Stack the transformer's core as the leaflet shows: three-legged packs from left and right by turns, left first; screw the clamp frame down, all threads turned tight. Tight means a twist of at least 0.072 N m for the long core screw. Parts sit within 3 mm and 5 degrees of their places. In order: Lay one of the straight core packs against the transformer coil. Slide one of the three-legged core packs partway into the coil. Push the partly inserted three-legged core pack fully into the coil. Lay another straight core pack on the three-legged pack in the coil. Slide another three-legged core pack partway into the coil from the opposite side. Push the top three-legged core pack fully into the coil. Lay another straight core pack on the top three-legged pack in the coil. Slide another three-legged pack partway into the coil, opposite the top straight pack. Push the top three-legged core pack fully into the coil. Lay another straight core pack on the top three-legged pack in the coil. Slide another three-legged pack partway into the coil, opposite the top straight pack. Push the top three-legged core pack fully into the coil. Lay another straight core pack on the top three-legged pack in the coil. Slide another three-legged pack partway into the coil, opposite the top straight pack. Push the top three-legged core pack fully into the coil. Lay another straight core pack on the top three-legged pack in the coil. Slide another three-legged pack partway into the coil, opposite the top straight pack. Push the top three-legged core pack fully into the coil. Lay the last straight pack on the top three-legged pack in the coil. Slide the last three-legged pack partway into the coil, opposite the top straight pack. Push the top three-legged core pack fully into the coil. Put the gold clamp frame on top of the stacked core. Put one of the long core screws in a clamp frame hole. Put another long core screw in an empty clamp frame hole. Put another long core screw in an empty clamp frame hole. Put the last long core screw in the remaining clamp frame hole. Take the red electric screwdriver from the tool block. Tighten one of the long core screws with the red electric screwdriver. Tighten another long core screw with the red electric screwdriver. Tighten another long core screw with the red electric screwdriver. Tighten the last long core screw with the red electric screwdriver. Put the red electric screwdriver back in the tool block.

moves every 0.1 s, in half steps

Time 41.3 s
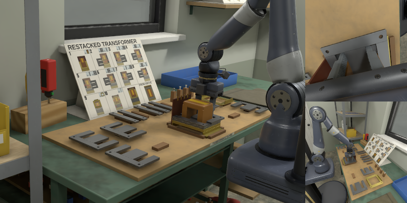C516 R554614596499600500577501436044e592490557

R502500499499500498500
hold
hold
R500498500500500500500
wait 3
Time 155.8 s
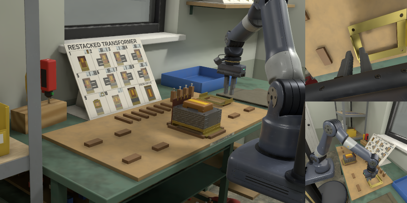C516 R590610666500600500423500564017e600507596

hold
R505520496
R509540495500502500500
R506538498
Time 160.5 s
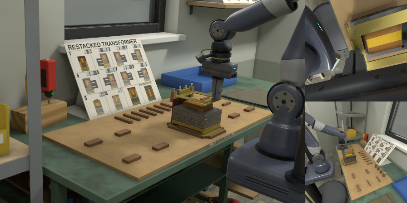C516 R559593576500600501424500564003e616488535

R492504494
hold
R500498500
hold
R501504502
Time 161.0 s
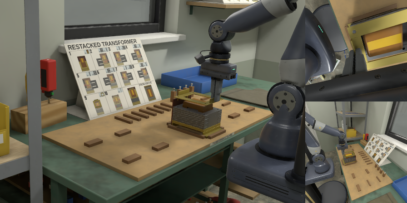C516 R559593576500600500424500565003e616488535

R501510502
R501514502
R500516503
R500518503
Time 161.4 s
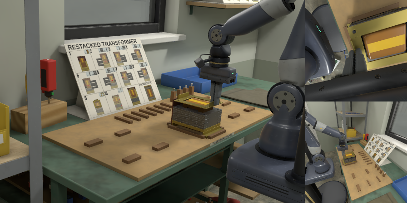C516 R559597576500600500424500565003e614487537

R500518500
R500520500
R498518501
R500512500
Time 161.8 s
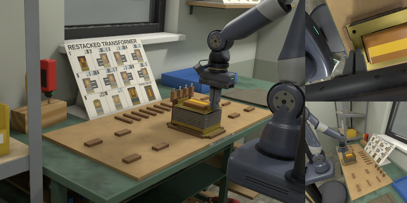C516 R558602576500600500424500565003e610487539

R500506500
R500504500
R500504500500500500511
hold
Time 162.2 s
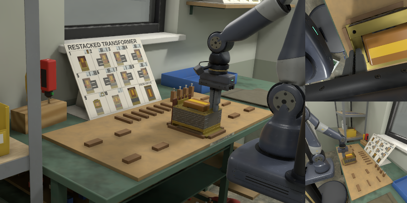C516 R558602576500600500424500565003e610487540

hold
hold
hold
hold
hold
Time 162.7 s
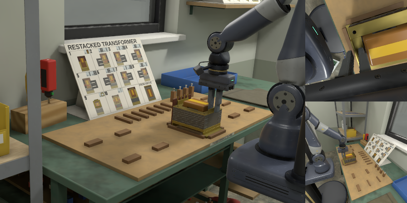C516 R558603576500600500424500565014e609487540

hold
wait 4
R501500504
hold
hold
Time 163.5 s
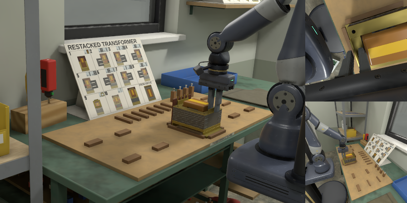C516 R558603577500600500424500565014e609487540

hold
R501478502
R502456506
R507454530
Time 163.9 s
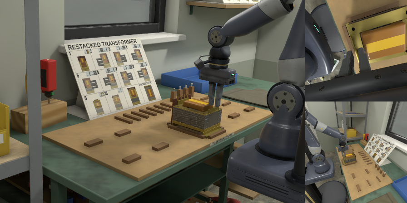C516 R559596578500600501424500565014e612487538

R510468562
R498486588
R484502602500500500505
R475510607
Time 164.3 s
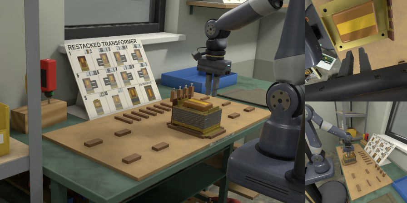C516 R558594597500600500424500565018e605487544

R471508605
R467506607
R467506607
R466508605
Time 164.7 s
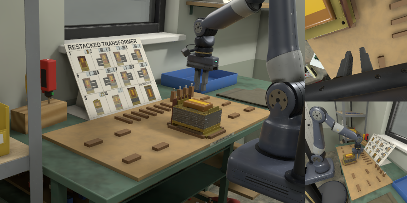C516 R551596621500600500424500565019e593491561

R462510603
R460512602
R460514602
R460514602
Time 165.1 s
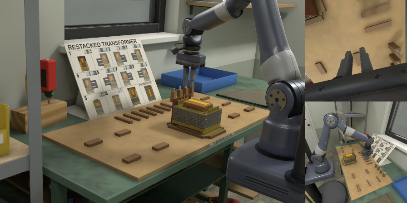C516 R542598644500600500424501565019e584500578

R459514600
R458518599
R461522593
R467522575
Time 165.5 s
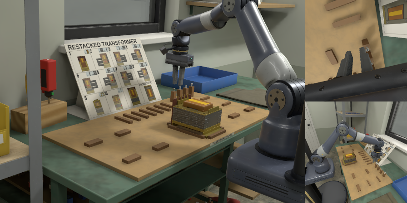C516 R534603665501600500424501565019e575514595

R474518550
R487510524
hold
hold
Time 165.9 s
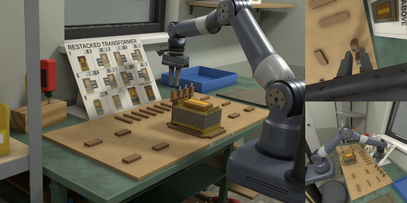C516 R531605670500600500424500565019e572521601

hold
R500500500
hold
R503502497
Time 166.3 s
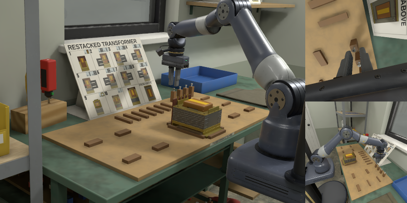C516 R531605670500600500424500565019e572521601

R509506498
R510512499
R506516500
R502514499
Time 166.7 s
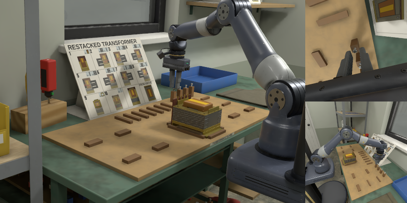C516 R532608670500600500424500565019e572521601

R502508499
hold
R502500499
R502500499500500500489
hold
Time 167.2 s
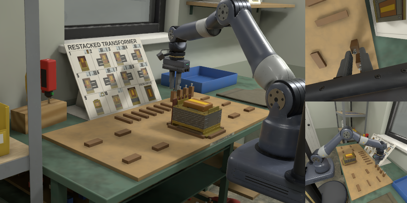C516 R532609670500600500424500565018e572522601

hold
hold
R502494499
R502478499
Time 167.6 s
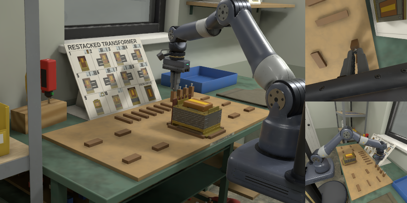C516 R532609670500600500424500565008e572522601

R502462499
R502450499
R502446499
R502454499
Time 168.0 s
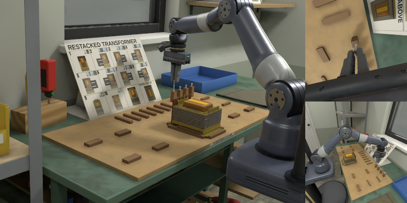C516 R532599670500600500424500565008e573519599

R502464499
R502480499
hold
hold
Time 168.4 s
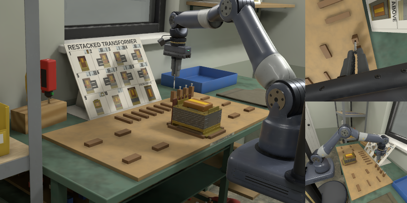C516 R532595670500600500424500565008e574518599

hold
hold
hold
R502498496
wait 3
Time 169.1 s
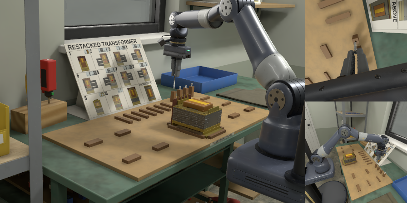C516 R532595670500600500424500565008e574518598

R515488469
R529478439
R538474415
R542482404
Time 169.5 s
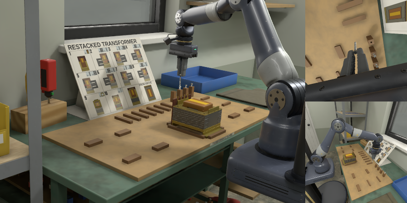C516 R538591656500600500424500565008e579507589

R546484396
R547486397
R547486397
R545488399
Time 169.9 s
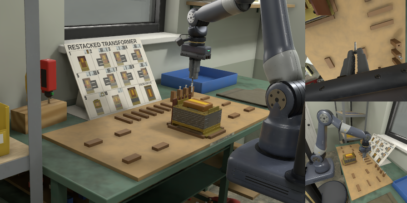C516 R548588633500600501424499565008e589495571

R545488399
R545488399
R546488396
R544490397
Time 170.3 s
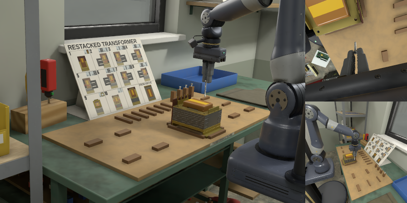C516 R558586610500600501424499565008e600488552

R541490397
R535492399
R526496416
R514500439
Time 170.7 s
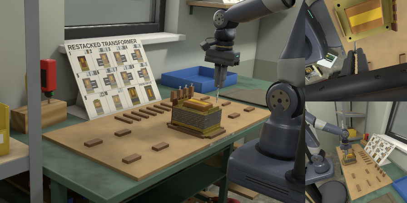C516 R564585590500600501424499565008e614488535

R504500468
hold
hold
hold
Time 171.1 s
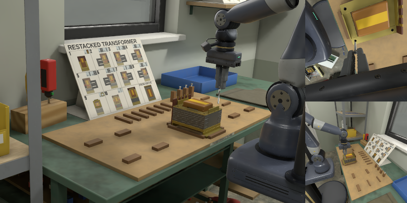C516 R565585587500600500424500565008e616488532

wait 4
R500500503
hold
hold
hold
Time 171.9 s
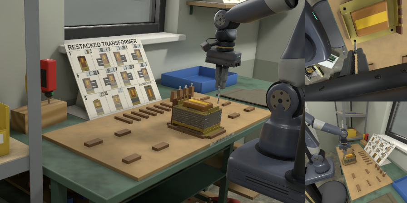C516 R564585588500600500424500565008e616488533

R503510500
R503520500
R501520502
R500514500
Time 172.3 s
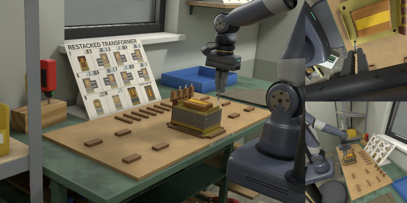C516 R565589588500600500424500565008e615488534

R500516500
R503520500
R501512502
R500504500
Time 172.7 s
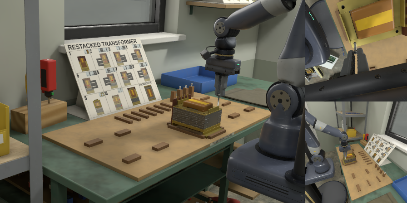C516 R565592588500600500424500565008e613487536

R500500500
hold
R501502502
R501518502
R500534500
R500538500
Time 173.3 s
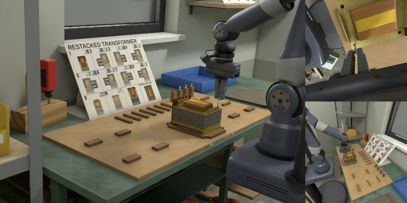C516 R565596588500600500424500565008e611487538

R500538500
R503528500
R503518500
R502508499
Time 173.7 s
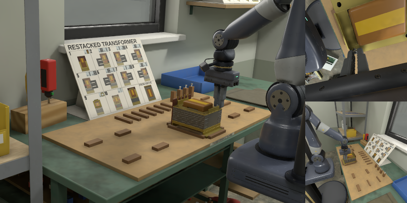C516 R565602588500600500424500565008e608487541

hold
hold
R500500500501500502510
hold
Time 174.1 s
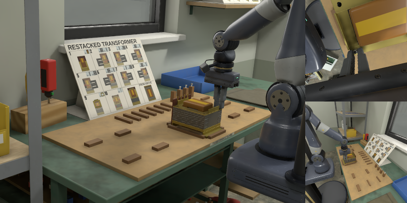C516 R565603587500600501424499565014e608487541

hold
hold
R500496503
R501478504
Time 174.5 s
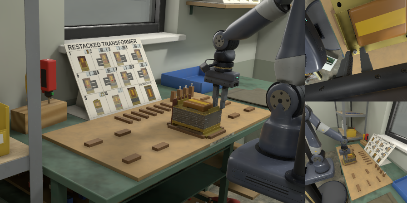C516 R565602588500600501424499565018e608487541

R499460511
R492466541
R484482574
R477496590
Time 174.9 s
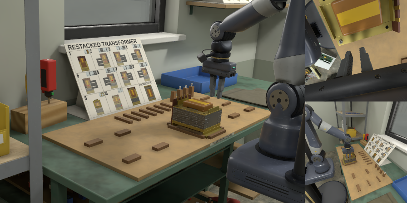C516 R562596599499600501424499565018e606487543

R474502596
R472504597
R469504597500500500500
R469506597
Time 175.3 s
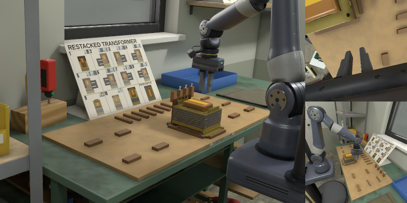C516 R556596620500600500424500565018e596490560

R469506597
R469506597
R469506594
R468508595
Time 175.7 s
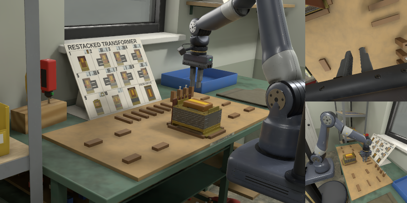C516 R549598642500600500424500565018e587497576

R468508598
R469508594
R469508594
R470514591
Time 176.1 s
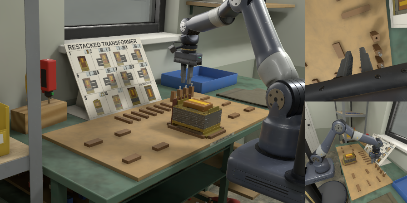C516 R542600663500600500424500565018e580509592

R471518587
R477518569
R484518550
R494510524
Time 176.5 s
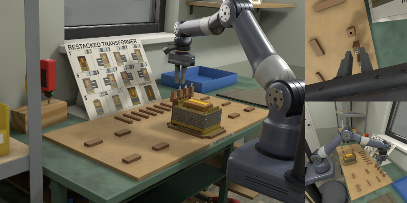C516 R538604677500600500424500565018e575523604

R500502506
hold
hold
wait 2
R500498497
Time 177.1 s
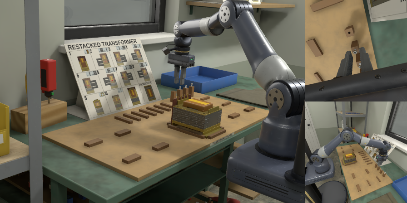C516 R537604677500600500424500565018e575523605

hold
hold
hold
R505504496
R506510495
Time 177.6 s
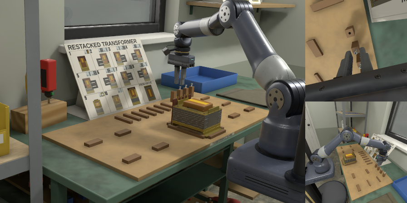C516 R538605677500600500424500565018e575523604

R506514498
R504516499
R502512499
R500506497
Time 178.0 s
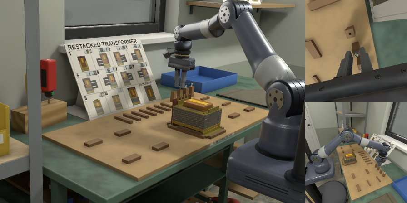C516 R538608677500600500424500565018e575524605

hold
hold
R502498499500500500489
hold
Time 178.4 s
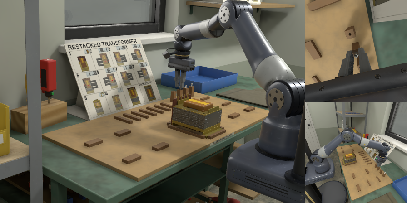C516 R538609677500600500424500565010e575524605

hold
hold
R502496499
R502480499
R502462499
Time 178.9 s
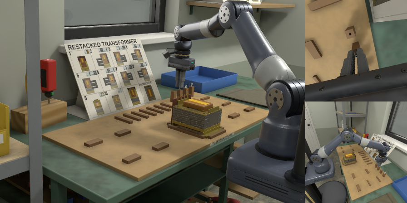C516 R538607677500600500424500565008e575524605

R502450499
R502446499
R502454499
R502464499
